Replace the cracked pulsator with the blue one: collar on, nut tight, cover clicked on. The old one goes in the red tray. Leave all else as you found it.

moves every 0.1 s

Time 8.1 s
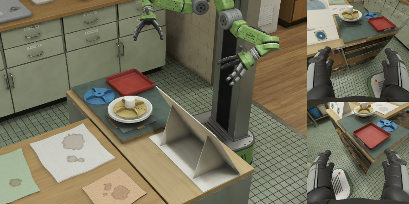C534 R491796853500559419400505504126t518426647i518574647m482574647r482426647e566773911 L584796751418556489484495599126t518574647i518426647m482426647r482574647e597758824

hold
B504498502
B513492507
B527484513
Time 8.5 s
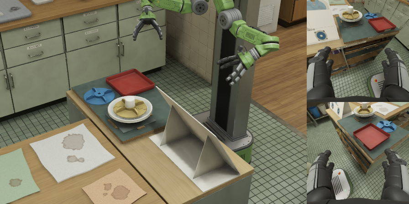C534 R489795852500559419400504503126t518426647i518574647m482574647r482426647e563773911 L584796751417555488483495598126t518574647i518426647m482426647r482574647e596758824

B539476519
R492503501 B548471523
L492500501 B553469526
B553470526
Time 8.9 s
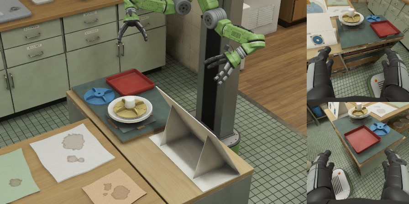C534 R465796846506559419400505496126t518426647i518574647m482574647r482426647e540773910 L566796752419556483476495597126t518574647i518426647m482426647r482574647e577758826

B548472524
B539477519
B527484514
B513492507
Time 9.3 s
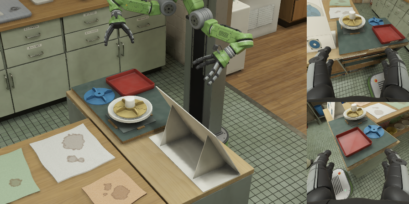C534 R450796841511559420401506491126t518426647i518574647m482574647r482426647e519773908 L555796751420556479471495596126t518574647i518426647m482426647r482574647e561758826

hold
hold
hold
hold
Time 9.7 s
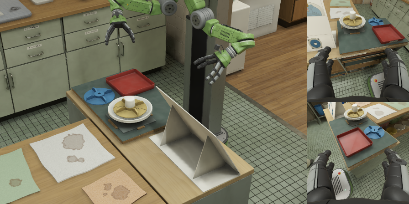C534 R452796841510559420401505491126t518426647i518574647m482574647r482426647e518773908 L558796752420555479471495596126t518574647i518426647m482426647r482574647e560758826

hold
hold
hold
hold
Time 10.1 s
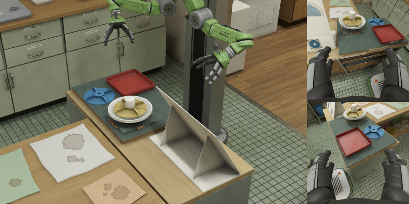C534 R450796841510559420401505491126t518426647i518574647m482574647r482426647e518773908 L556796752420556479471495596126t518574647i518426647m482426647r482574647e560758826

hold
R501501501 L501501501
R500507500e500507500 L500507500e500507500
R500516500e500516500 L500515500e500516500
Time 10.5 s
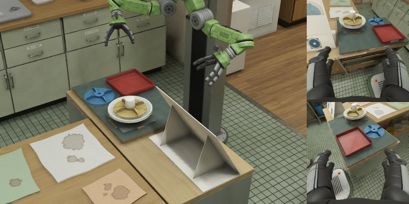C534 R451798841510559420401505491126t518426647i518574647m482574647r482426647e518774908 L557798752420556479471495596126t518574647i518426647m482426647r482574647e560758826

R500522500e500522500 L500522500e500522500
R500523501e500523500 L500523500e500523500
R500519501e500522500 L500520501e500521500
R501512501e500515500 L500512501e500514500
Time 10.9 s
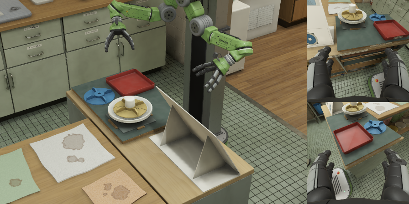C534 R451807841510559420401505491126t518426647i518574647m482574647r482426647e518783908 L556807752420556479471495596126t518574647i518426647m482426647r482574647e560768826

hold
hold
R500500500
hold
hold
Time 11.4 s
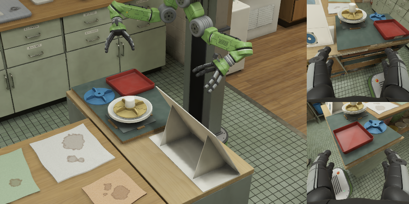C534 R451807841510559420401505491126t518426647i518574647m482574647r482426647e518785908 L556807752420556479471495596126t518574647i518426647m482426647r482574647e560769826

L502489489500499499500t500494500i500506500m500506500r500494500
L503477477500497499500t500489500i500511500m500511500r500489500
L500464466501495498500t500489500i500512500m500511500r500488500
L495456461501494498500t500491500i500511500m500511500r500489500
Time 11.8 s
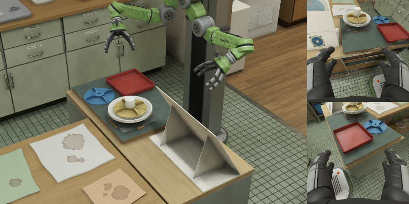C534 R451807841510559420401505491126t518426647i518574647m482574647r482426647e518785908 L557799743421557476468495594111t518564647i518437647m482436647r482563647e563767822

Re500499500 L487451458500493498500t500494500i500511500m500511500r500489500e510498479
L480450459500492498500t500495500i500511500m500511500r500489500e508499478
L473452460500491498500t500495500i500511500m500511500r500489500e505496480
Re500499500 L467455461500491498500t500493500i500509500m500510500r500491500e502497477
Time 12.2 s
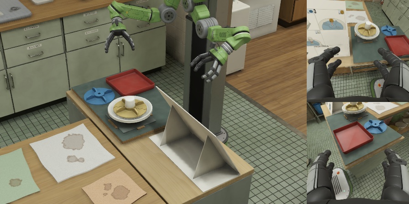C534 R451807841510559420401505491126t518426647i518574647m482574647r482426647e518784908 L549780726426560469458495591090t518556647i518450647m482449647r482550647e567765813

L460460463499490498500t500492500i500504500m500504500r500496500
R500500501 L454463466499490498500t500491500i500503500m500503500r500497500
L448468470499490499500t500499500i500507500m500507500r500493500
L442474475499490499500t500485499i500529495m500529495r500471495
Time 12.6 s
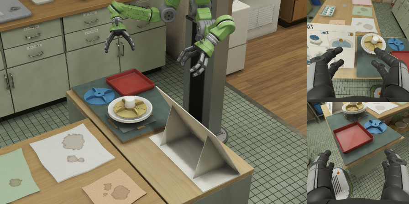C534 R451807841510559420401505491126t518426647i518574647m482574647r482426647e518784908 L531765711433562460447496584075t518547647i518456647m482456647r482544647e565763803

L437481481498489499500t500499500i500500499m500500499r500500499
L435486486498488499500t500499499i500492500m500492500r500508500
L433494493498488500500t500504500
L432501500498488500500
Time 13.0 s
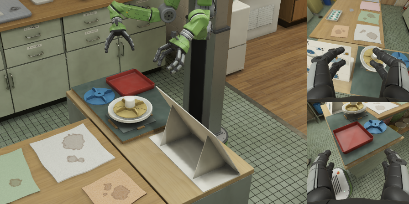C534 R451807841510559420401505491126t518426647i518574647m482574647r482426647e518784908 L505759704441563450434498575070t518544646i518458646m482458646r482542646e557761799

L434513508497487501500
L439523515497486501500
L449537522496486501500
L459546526496487501500
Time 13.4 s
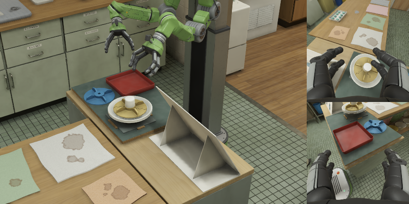C534 R451807841510559420401505491126t518426647i518574647m482574647r482426647e518784908 L482766707449561440423499564072t518544647i518456646m482456646r482544646e549766804

L474555529496488502500
L487556529496489502500
L500547526497492502500
L506534521498495501500
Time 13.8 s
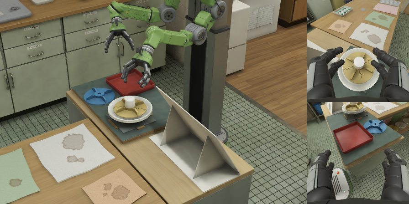C534 R451807841510559420401505491126t518426647i518574647m482574647r482426647e518784908 L473789719460557428413500549072t518544647i518456646m482456646r482544646e553775815

L506519513
L503507505499499500500
hold
hold
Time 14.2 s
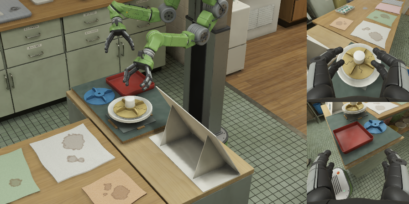C534 R451807841510559420401505491126t518426647i518574647m482574647r482426647e518784908 L475794722461556426412500547072t518544647i518456646m482456646r482544646e556776818

hold
hold
L502499501
hold
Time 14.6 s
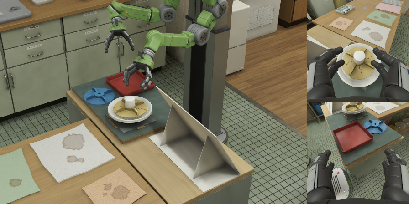C534 R451807841510559420401505491126t518426647i518574647m482574647r482426647e518784908 L475794722461556427412500547072t518544647i518456646m482456646r482544646e556776818

L502499501
hold
L501499501
hold
L499499498504505498500t500494500i500506500m500506500r500494500
L497500494509514494500t500489500i500511500m500511500r500489500
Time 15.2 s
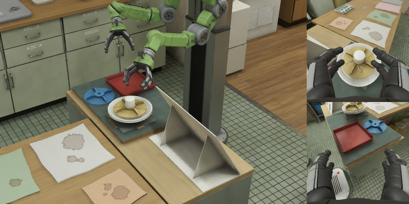C534 R451807841510559420401505491126t518426647i518574647m482574647r482426647e518784908 L475794722460558428413501549069t518543647i518457646m482457646r482543646e555776817

L496500490513521491500t500491499i500513499m500513499r500487499
L495500489515524489500t500499500i500501500m500501500r500499500
L495499490514525488500t500498500i500502500m500502500r500498500
L495500491513525486500t500488498i500516497m500516497r500484497
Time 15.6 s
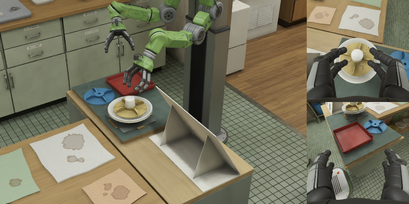C534 R451807841510559420401505491126t518426647i518574647m482574647r482426647e518784908 L472795719452575455432501574054t518535647i518465646m482465646r482535646e548769805

L495502492512525484500t500498500i500502500m500502500r500498500
L495502492511526483500
L496503494510526482500
L497505494508526480500m500496501
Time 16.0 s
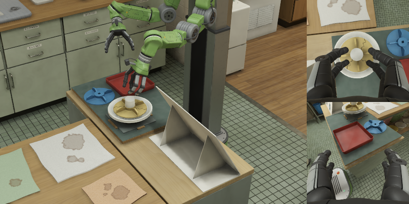C534 R451807841510559420401505491126t518426647i518574647m482574647r482426647e518784908 L470797716461591484463500593048t518533646i518469646m482469646r482531646e538758788

L496506496506527479500
L496508497503528479500
L497510498501527480500
L497514500499525480500
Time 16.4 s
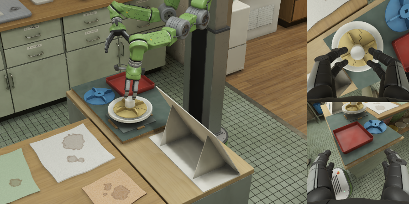C534 R451807841510559420401505491126t518426647i518574647m482574647r482426647e518784908 L469801715486599500502500600049t518533647i518468646m482467647r482532646e525747775

L498518501498519485500t500499500m500501500
L500522501t500491498i500513498m500514497r500487498
L501518501499502498500t500498500i500501501m500502500r500499501
L501509501t500496501i500504501m500504501r500496501
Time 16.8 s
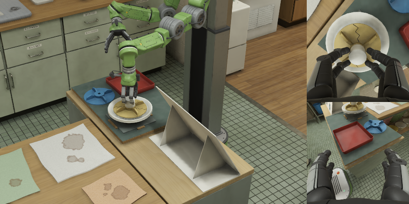C534 R450807841510559420401505491126t518426647i518574647m482574647r482426647e518784908 L469810715500600501519499598038t518528646i518474646m482474645r482526646e520746773

Lt500497501i500503501m500503501r500497501
L500501501
Lt500495500i500505500m500505500r500495500
Lt500495500i500505500m500505500r500495500
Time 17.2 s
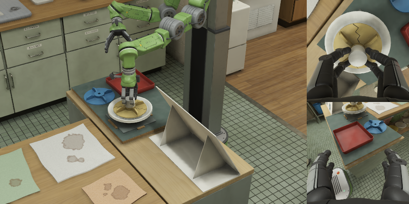C534 R451807841510559420401505491126t518426647i518574647m482574647r482426647e518784908 L469811714500600500519500598032t518524647i518476647m482477647r482523647e519747773

L501499501t500495500i500505500m500501500r500495500
Lt500494498i500508497m500508497r500492497
Lt500482493i500526489m500527489r500474489
L501494501t500471485i500541477m500541477r500460478
L501484501t500468483i500545473m500545473r500457474
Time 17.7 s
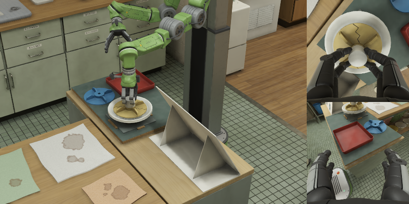C534 R451807841510559420401505491126t518426647i518574647m482574647r482426647e518784908 L469811715500600500519500598027t519521646i518478646m482479646r482520646e519747773

L502473501500502501500m500543474
L504469503500505500500
L513472505500512500500
L527481509500522500500
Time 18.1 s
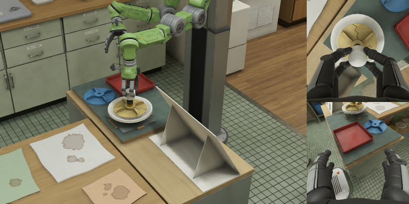C534 R451807841510559420401505491126t518426647i518574647m482574647r482426647e518784908 L471799715499600500526501596025t520520645i518479646m482481646r482519646e521743774

L541493512500531499500
L549502515501539499500
L552510515501544499500
L550515514501546499500
